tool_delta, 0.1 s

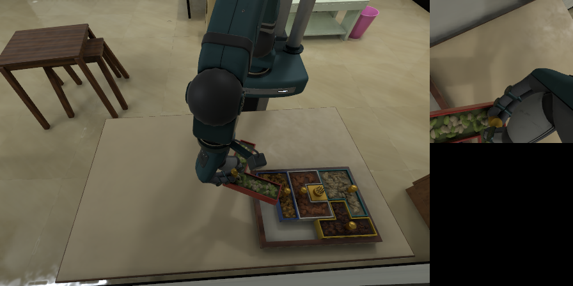R 37 428 203, 57 79 20, -75 61 -25, 13, tips 15 29 124, 24 56 125, 7 56 126. Base. Camera 1346, -1 83 56, 100 1 0

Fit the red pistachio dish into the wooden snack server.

R560480515499487482488t501511497i499494499m499494497 B500500500
